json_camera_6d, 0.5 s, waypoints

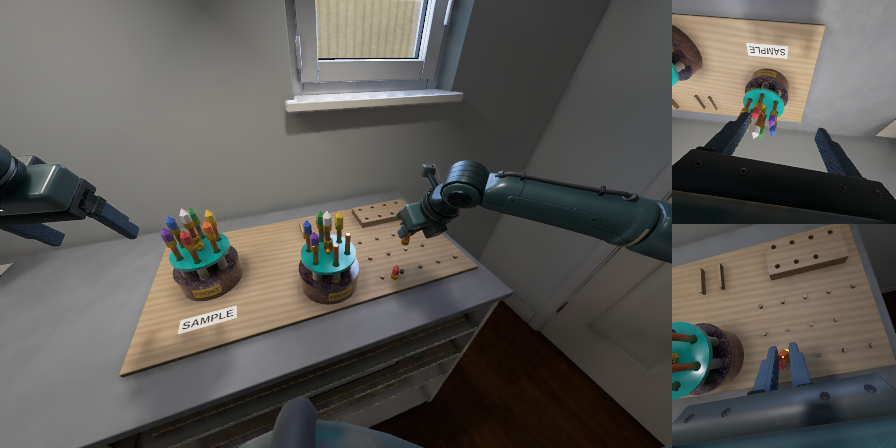R 173 19 567, -18 40 90, 94 -20 28, 15. L -358 14 340, -8 46 88, -99 9 -14, 90. Base. Head -8 36. Camera 498, 0 -81 -59
{"right": {"position": [0.173, 0.019, 0.567], "rotation": [-0.294, -0.894, 0.337, 0.939, -0.205, 0.276], "gripper": 0.015}, "left": {"position": [-0.358, 0.014, 0.340], "rotation": [0.147, 0.883, -0.447, -0.986, 0.095, -0.137], "gripper": 0.090}, "base": [0.000, 0.000, 0.000], "head": [-0.138, 0.634]}

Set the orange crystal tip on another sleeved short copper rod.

{"right": {"position": [0.076, 0.004, 0.504], "rotation": [-0.334, -0.885, 0.323, 0.921, -0.234, 0.312], "gripper": 0.009}, "left": {"position": [-0.358, 0.014, 0.340], "rotation": [0.147, 0.882, -0.447, -0.986, 0.095, -0.137], "gripper": 0.090}, "base": [0.000, 0.000, 0.000], "head": [-0.140, 0.634]}
